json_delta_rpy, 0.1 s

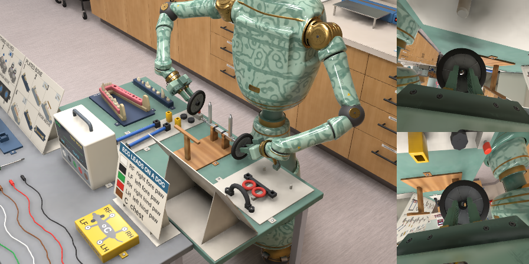R 304 -216 137, -9 81 -58, -99 -11 0, 21. L 343 125 68, -10 -87 -48, 99 -12 0, 21. Base. Camera 1557 1097 1202, -58 -59 -56, -71 71 -2

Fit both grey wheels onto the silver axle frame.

{"right": {"position": {"x": -0.2, "y": 3.4, "z": -19.2}, "rotation": {"roll": 1.7, "pitch": 0.1, "yaw": -3.2}, "grip": 0.00}, "left": {"grip": 0.00}}
